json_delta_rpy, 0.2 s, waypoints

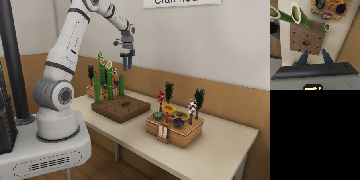R 487 356 259, -1 -1 -100, 75 67 -1, 49. Base. Camera 69 -748 507, 37 87 -31, 92 -39 1

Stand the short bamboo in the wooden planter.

{"arm": {"position": {"x": -4.0, "y": 57.1, "z": -10.2}, "rotation": {"roll": 0.0, "pitch": 0.0, "yaw": -9.5}}, "base": {"forward": 0.1, "left": 0.0, "turn_left": 0.0}}
